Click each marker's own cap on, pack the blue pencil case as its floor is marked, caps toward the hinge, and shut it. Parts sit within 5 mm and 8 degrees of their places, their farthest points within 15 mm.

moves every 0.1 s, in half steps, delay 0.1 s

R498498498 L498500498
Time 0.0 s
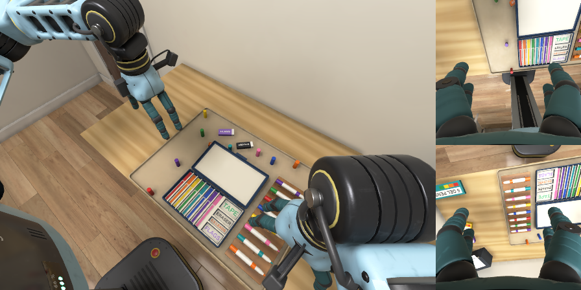C556 R528596263500600500431500573112t519434631i519566631m481566631r481434631e522554188 L460593334500600500569500428112t519566631i519434631m481434631r481566631e386551353

B504498499
B515495497
B528490495
B537486493
B541484492
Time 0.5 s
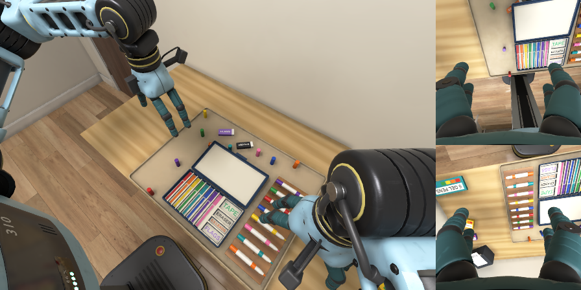C556 R535595265500600500432500573112t519434631i519566631m481566631r481434631e527554190 L467593337500600500568500427112t519566631i519434631m481434631r481566631e394551356

R504502500 B540485493
B532488494
B518493497
hold
hold
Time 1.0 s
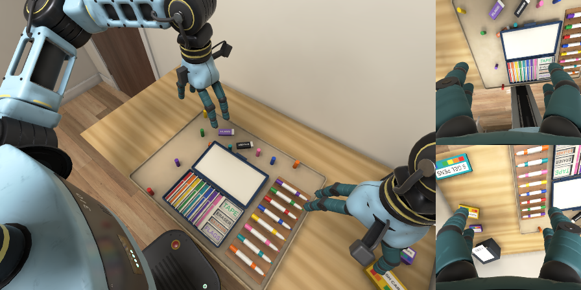C556 R554597270499600500434500575112t519434631i519566631m481566631r481434631e544554194 L488593342499600500567500425112t519566631i519434631m481434631r481566631e414551364

hold
hold
hold
hold
hold
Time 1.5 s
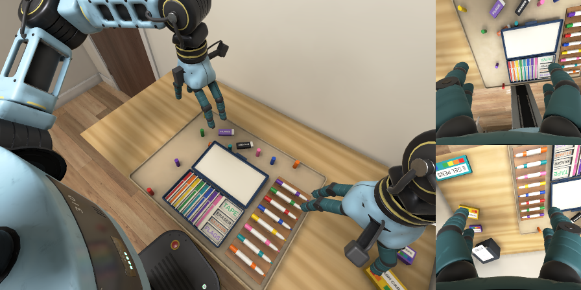C556 R552596269500600500434500575112t519434631i519566631m481566631r481434631e544554194 L486593342500600500567500425112t519566631i519434631m481434631r481566631e414551363

L494496499
hold
hold
hold
hold
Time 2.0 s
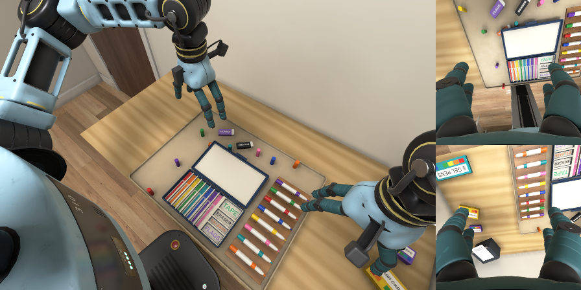C556 R552596269500600500434500575112t519434631i519566631m481566631r481434631e544554194 L486593342500600500567500425112t519566631i519434631m481434631r481566631e414551363

hold
hold
R498490498e500490502 L498490498e502492500
R498474500e500474502 L498474500e502476500
R498454500e500458504 L498454500e502458500
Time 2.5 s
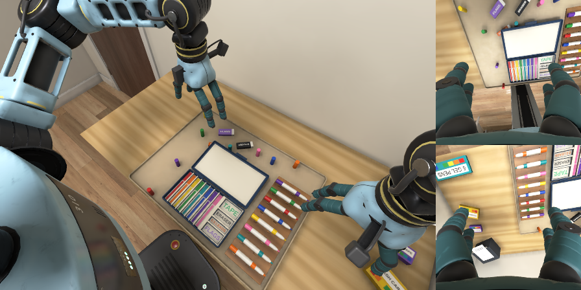C556 R552595269500600500434500575112t519434631i519566631m481566631r481434631e544554194 L486592342500600500567500425112t519566631i519434631m481434631r481566631e414550363

R498440498e500446504 L498442498e502448500
R498438498e500442504 L498438498e502444500
R498446498e500444502 L498446498e502444500
R498462500e502458502 L498462500e502458502
hold
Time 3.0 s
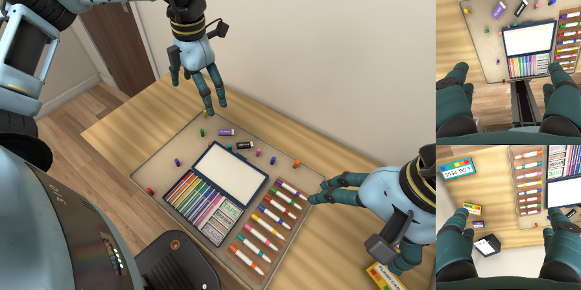C556 R552585269500600500434500575112t519434631i519566631m481566631r481434631e544544194 L486582342500600500567500425112t519566631i519434631m481434631r481566631e414541363

hold
hold
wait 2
R496500498500498502500
R488508503503494508500
R473520513510486517500
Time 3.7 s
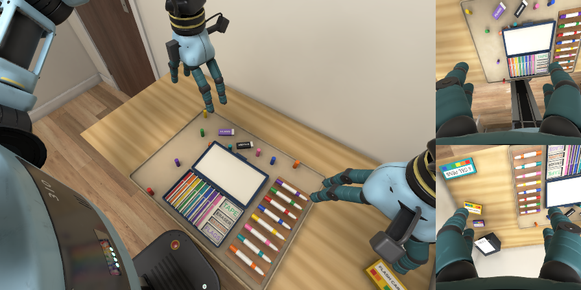C556 R552583269500600500433500575112t519434631i519566631m481566631r481434631e544541194 L486580342500600500567500425112t519566631i519434631m481434631r481566631e414538363

R457532525518476530500
R436542538529466543500
R419546547543460556500
R404544557558456566500
R395530568575460572500
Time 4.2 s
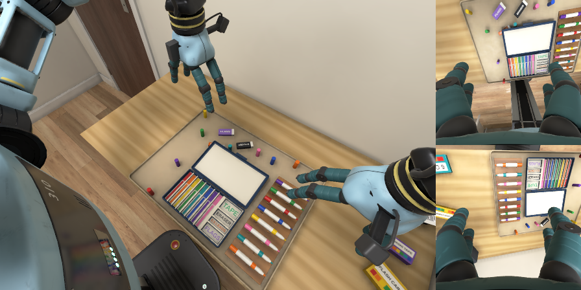C556 R543590275477597511424475561112t519434631i519566631m481566631r481434631e545546194 L486580342500600500567500425112t519566631i519434631m481434631r481566631e414538364

R399506582593472576500
R420474596607494574500e499568472
R460440609615520569500e495558472
R512414619610550560500e494544479
R564400622594576552500e497532488 Le502500498
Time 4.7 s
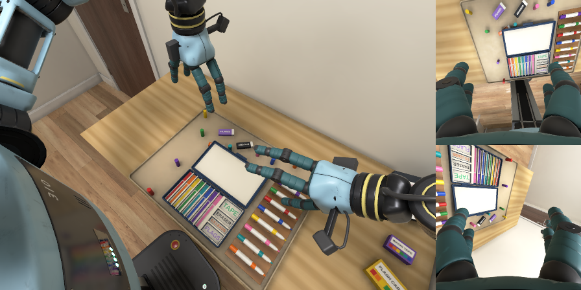C556 R524589293433553552445418513112t519434631i519566631m481566631r481434631e546559189 L486580342500600500567500425112t519566631i519434631m481434631r481566631e414537364

R612406616572594546500e502524500
R649430604545606541500e503514508 Le502500498
R671472583514612539500e508508515
R672524559484610538500e506502521 Le502498498
R650580531456600539500e509502523
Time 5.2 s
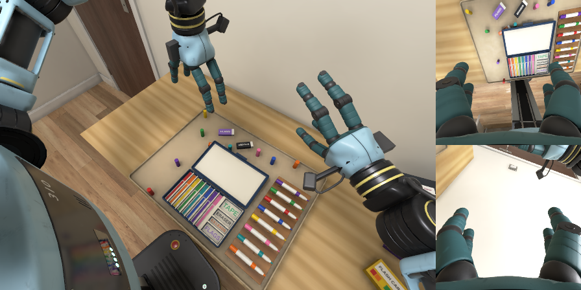C556 R545571317471501596474404493112t519434631i519566631m481566631r481434631e546563189 L486580342500600500567500425112t519566631i519434631m481434631r481566631e414537363

R611630499430582540500e507500525
R559668471408560545500e507500525
R502684443395534550500e507502527
R447680424392510559500
R407658412399492566500
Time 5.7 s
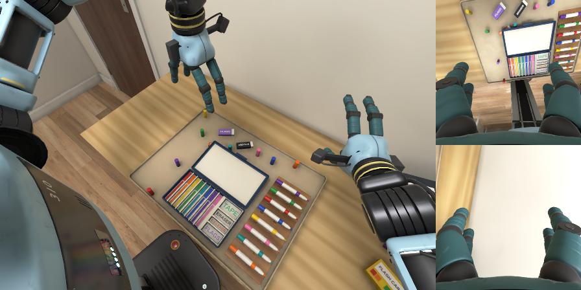C556 R568596318518543589508410542112t519434631i519566631m481566631r481434631e547563193 L486580342500600500567500425112t519566631i519434631m481434631r481566631e413537363

R387624412414482576500
R384588423431484582500
R397554441449490586500e507510529
R417530461463500585500e508508531
R441512479475510581500e505512528
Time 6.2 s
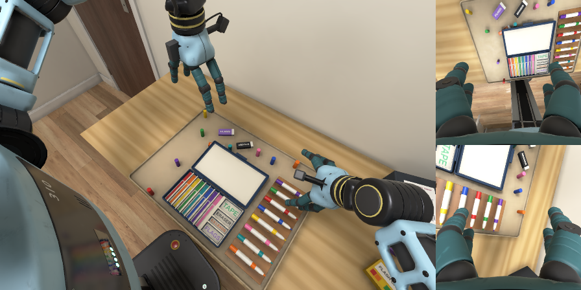C556 R548622301480584551537459583112t519434631i519566631m481566631r481434631e549564198 L486580342500600500567500425112t519566631i519434631m481434631r481566631e413537363

R461500494484518572500e505512526
R478494502489520562500e502516520
R489494507494520549500e502512518 Le504506502
R495492507496516537500e501510512
R499494506497512525500e501506510
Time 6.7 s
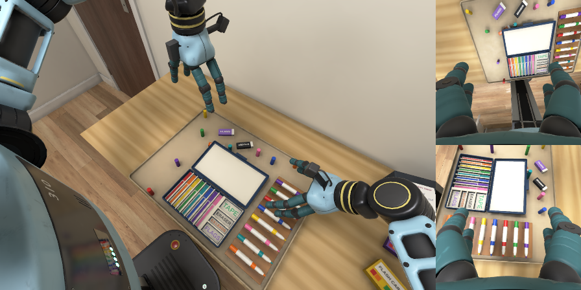C556 R539623299446571545557492582112t519434631i519566631m481566631r481434631e549566202 L486580342500600500567500425112t519566631i519434631m481434631r481566631e413537363

hold
R498498500499504506500
hold
hold
hold
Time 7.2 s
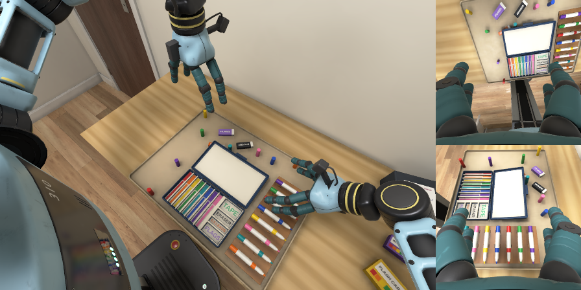C556 R539622300441566547562500578112t519434631i519566631m481566631r481434631e549567203 L486580342500600500567500425112t519566631i519434631m481434631r481566631e414538363

hold
hold
R496498498
hold
hold
R498498500
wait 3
Rt500509500i500491500m500491500r500509500 L496500498500504498500t500490500i500510500m500510500r500490500
R498498498t500512500i500488500m500488500r500512500 L496498498500510496500t500488500i500512500m500512500r500488500
Rt500511500i500489500m500489500r500511500 L492498497497524492500t500489500i500511500m500511500r500489500
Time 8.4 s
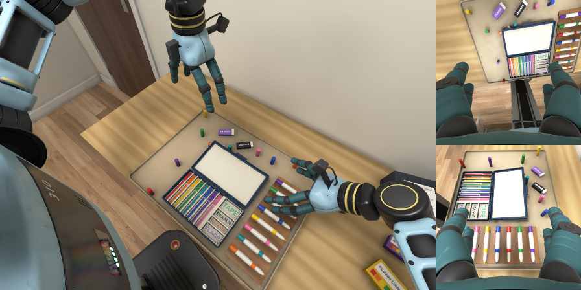C556 R539622300441566547562500578112t519436631i519564631m481564631r481436631e549567203 L486580342500600500566500425112t519564631i519436631m481436631r481564631e413538363

Rt500511499i500489499m500489499r500511499 L490498497494540487500t500489500i500511500m500511500r500489500
Rt500511500i500489500m500489500r500511500 L485498496492556483500t500489500i500511500m500511500r500489500
Rt500511500i500489500m500489500r500511500 L481496494489568477500t500489500i500511500m500511500r500489500
Rt500512500i500488500m500488500r500512500 L475496491489574475500t500489500i500511500m500511500r500489500
Rt500512500i500489500m500489500r500511500 L470496487489578475500t500489500i500511500m500511500r500489500
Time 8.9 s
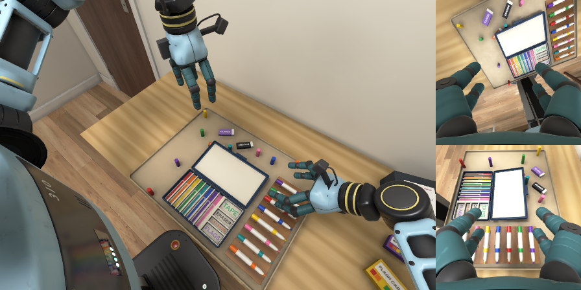C556 R539622300441566547562500578075t519455631i519547631m481547631r481453631e549567203 L485580341508600495543492410075t519545631i519453631m481453631r481547631e408541365

Rt500512500i500489500m500489500r500511500 L466496482491580475500t500489500i500511500m500511500r500489500
Rt500512500i500488500m500488500r500512500 L463496478491580475500t500488500i500511500m500511500r500489500
Rt500511500i500488500m500488500r500512500 L457498473489580473500t500495500i500511500m500511500r500489500
Rt500505500i500489500m500489500r500511500 L450504467489578475500t500495500i500505500m500505500r500495500e442530501
Rt500504500i500494500m500494500r500506500 L443522460489578475500i500505499m500505499r500495499e435532497
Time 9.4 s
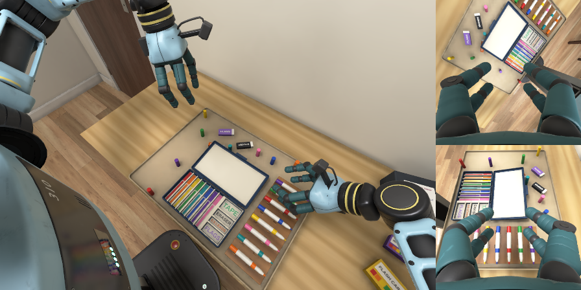C556 R539622300441566547562500578041t519473631i519530631m481530631r481470631e549567203 L478579338519596480487483402044t519529632i519469632m481469632r481531632e397548367

Ri500497499m500497499r500503499 L438544453489580475500t500494499i500505499m500505499r500495499
Rt500506499i500493498m500493498r500507498 L432582447489580475500t500499500i500501500m500501500r500499500
Rt500501500i500499500m500498500r500502500 L425614442487580475500i500501500m500501500r500499500
R498500500502500500500 L418640437487580475500t500501500
R498502500m500502501r500498501 L414652431489580475500
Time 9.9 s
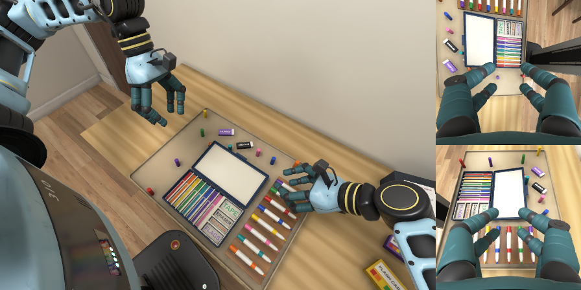C556 R539622300441566547562500578026t519479631i519521630m481521630r481479630e549567203 L467590328520590463436483425036t519526631i519473631m481473631r481527631e383557366

R498514498i500501500 L409656428489580475500
R498534498t500499500 L407658426489578475500
R498570498 L411658430489574477500
R500602500 L420654435492564479500
R500620500500502500500e497548528 L438640451494548485500
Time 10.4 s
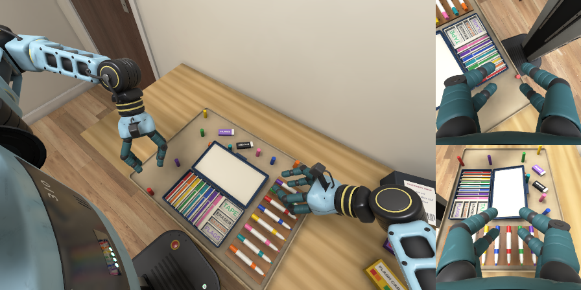C556 R539626300441565547562500578030t519477631i519523631m481523631r481477631e549569204 L449622314511584447405493470036t519526631i519473631m481473631r481527631e369567361

R500622498e495548531 L458620469497532490500
R498594498 L476586483
R498562498 L489552491
R498532498 L496526496
hold
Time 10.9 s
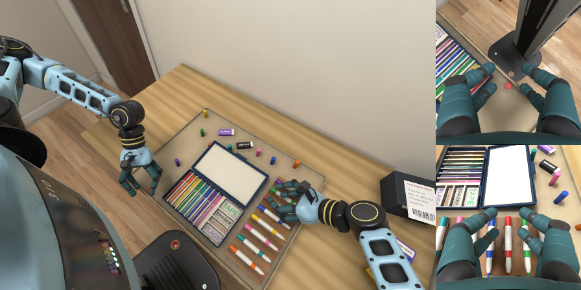C556 R539647300441565548563500578030t519477631i519523631m481523631r481477631e549578209 L441644308504582442400500493036t519526631i519473631m481473631r481527631e370572361

R500504498
hold
hold
hold
R502512498t500505500i500495500m500494500r500505500 L500508498t500495500i500505500m500505500r500495500
R504524496 L500518498
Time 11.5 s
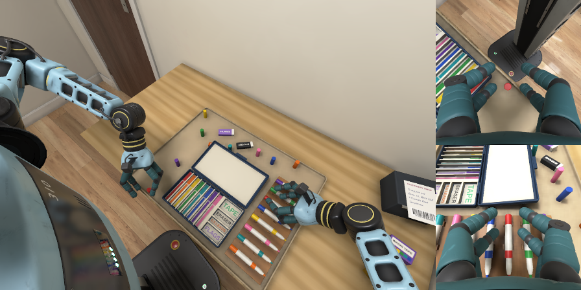C556 R539649300441565548563500578030t519477631i519523631m481523631r481477631e548579209 L441645308504582443400500493036t519526631i519474631m481474631r481527631e371572361

R502532496t500505500r500506500 L500528498t500495500i500505500m500505500r500495500e513506507
R502530498t500505500i500495500m500494500r500506500 L500530498t500495500i500505500m500505500r500495500e517504508
R500520500t500505500i500495500m500494500r500506500 L500526500t500495500i500505500m500505500r500495500
Rt500505500m500494500r500506500 L500518500t500495500i500505500m500505500r500495500
Rt500505500i500495500m500494500r500506500 Lt500495500i500505500m500505500r500495500
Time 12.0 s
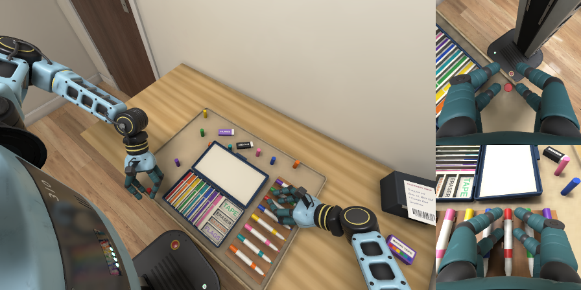C556 R540654300441565548563500578014t519485631i519516631m481514631r481485631e548582211 L441650308504582443400500493020t519517631i519481631m481481631r481519631e373573362

R498502498t500505500i500495500m500494500r500501500 L500504498t500495500i500505500m500505500r500495500
Rt500505500m500499499 Lt500495500i500505500m500505500r500495500
Rt500505500i500495500 Lt500495500i500505500m500505500r500495500
Rt500505500i500495500m500500499r500501499 Lt500495500i500505500m500502500r500498500
Ri500495500 Lt500495500i500505500m500500499r500500499
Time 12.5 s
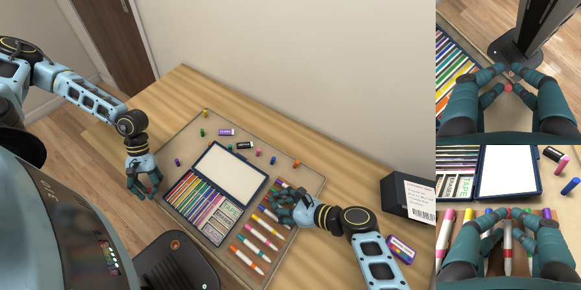C556 R540654300441565548563500578001t519493631i519510631m481513631r481485632e548582211 L441651308504582443400500493005t519510631i519488631m481486632r481514631e374574362

Ri500495500 Lt500495500i500505500m500500499r500500499
Rt500503498i500496498m500494498r500506498 Li500505500
R498498498r500507498 Lt500499499i500502499m500503499r500497499
R498492498t500504498i500495497m500493498r500508498 Lt500496497i500507496m500508497r500492497
R498476498 Lt500497498i500504497m500506498r500494498
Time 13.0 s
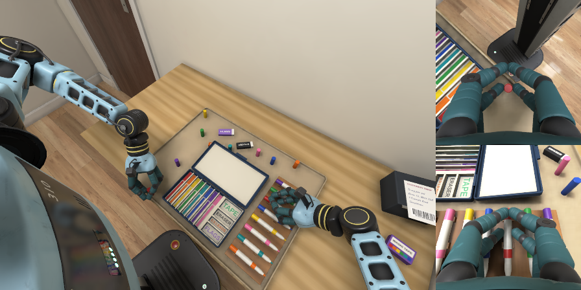C556 R539654300441565548563500578000t519495631i519507631m481512631r481486631e548582211 L441651308504582443400500493000t519506631i519492631m481486631r481514631e374574362

R498458498500498498500
R490438497501492490500 L498492498
R475428497504482479500e508452483 L498478498t500498499
R459428495506468465500e508444485 L498444498
R445438494509456453500i500496498e507442491 L502408500i500504499
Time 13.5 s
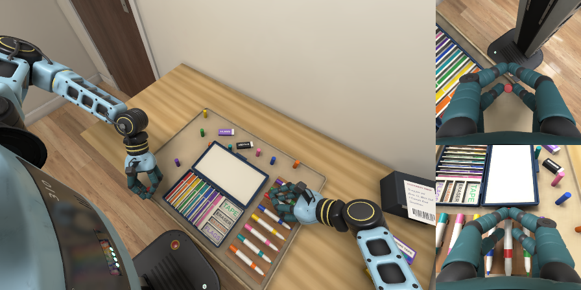C556 R538645300443569545559495581000t519495631i519507631m481512631r481487631e549577208 L441649308504582443400500493000t519505630i519492630m481487631r481513630e373573362

R437458491510446443500e506446501 L519372506500496500500
R430478490511442438500t500503499e505450509 L542354511498492500500
R432496490511440434500 L583362523496484502500
R434506487511438434500i500496498 L624384532494478505500
R436512487511438434500 L659420538493470507500
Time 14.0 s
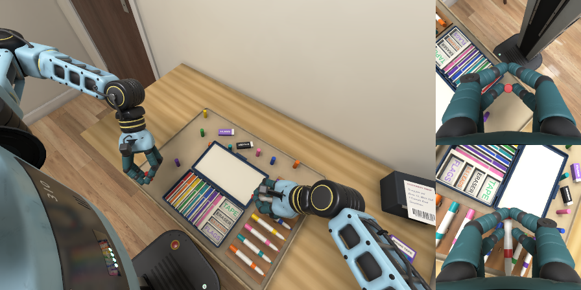C556 R525639298461586533519473594000t519495631i519508631m481512631r481487631e550566208 L449625310506582443401499488000t519505630i519492631m481487631r481513630e372568362

R438514487511438434500 L677452534491464507500
R440514489513438434500t500502499 L678476522491462507500e644500528
R442512488513438434500e498474553 L668490505491460507500
R446512488513440434500e495476561 L653496485493458507500
R448512488512440432500 L637500468493458507500
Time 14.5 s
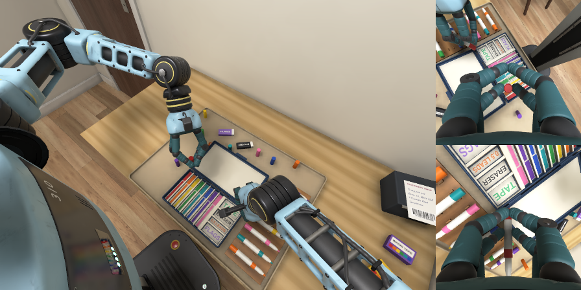C556 R514643295490595529464469588000t519495631i519508631m481512631r481487631e550561215 L483617316515579441407491465000t519505630i519492631m481487631r481513630e399567369

R450518490512440432500 L619506452493460505500
R453520491513440434500 L604508442494462505500
R459524493511444440500i500497499 L582508442494468503500
R463526496510450447500 L559508451496474502500i500503499
R473524497508464461500 L535506468496482500500
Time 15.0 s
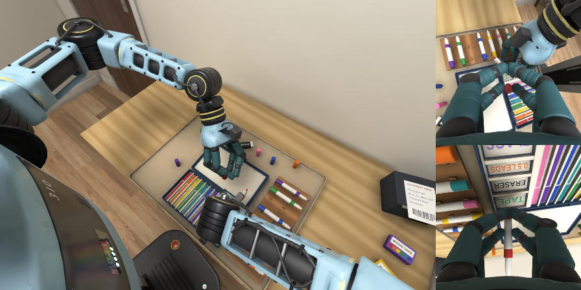C556 R506647294519590538423489563000t519495631i519508631m481512631r481487631e548559230 L505619307525578442418485444000t519505630i519492631m481487631r481513630e419567367

R482520498505476475500 L518504482t500498499i500503498
R490514499503488488500
R496510498501494494500
hold
hold
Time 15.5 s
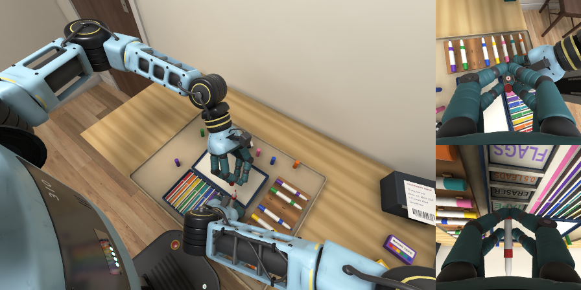C556 R503650294526586544414500551000t519495631i519508631m481512631r481487631e545563238 L508619304528577443422484440000t519505630i519492630m481487631r481513630e423567366

hold
hold
hold
hold
L498498496
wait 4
L507500487
L516504478502502502500
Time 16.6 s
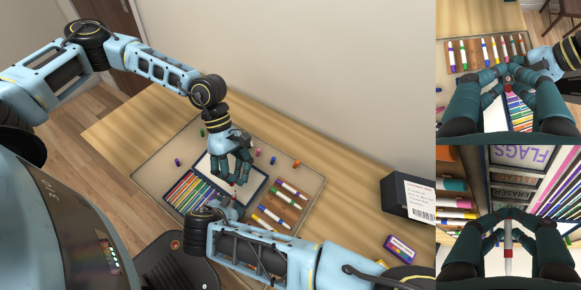C556 R504651294526586544414500551000t519495631i519508631m481512631r481487631e545563238 L508619304529577443422484440000t519505630i519492630m481487631r481513630e423567366

L515510476
L512516481
R498500498 L502526486500500500500
R498502498 L497534490
R498504500 L495538493
